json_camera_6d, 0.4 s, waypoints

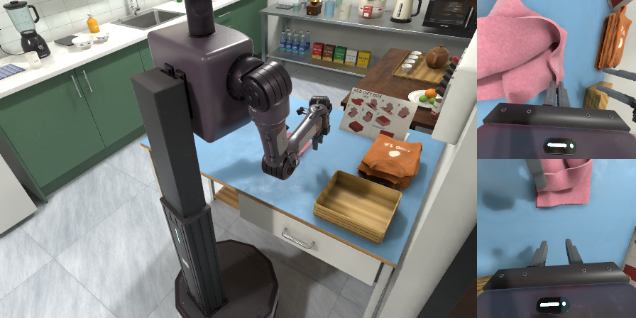R 341 -65 1377, 14 69 71, 58 -64 51, 36. L 238 -57 1463, 70 68 20, 53 -31 -79, 3. Base. Camera 1739, -6 -77 -63
{"right": {"position": [0.341, -0.065, 1.377], "rotation": [-0.804, -0.335, 0.491, 0.577, -0.640, 0.508], "gripper": 0.036}, "left": {"position": [0.238, -0.057, 1.463], "rotation": [0.476, -0.665, 0.575, 0.527, -0.307, -0.792], "gripper": 0.003}, "base": [0.000, 0.000, 0.000]}

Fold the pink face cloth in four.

{"right": {"position": [0.341, -0.065, 1.377], "rotation": [-0.804, -0.335, 0.491, 0.577, -0.640, 0.508], "gripper": 0.036}, "left": {"position": [0.234, -0.058, 1.467], "rotation": [0.476, -0.665, 0.575, 0.527, -0.307, -0.792], "gripper": 0.000}, "base": [0.000, 0.000, -0.001]}
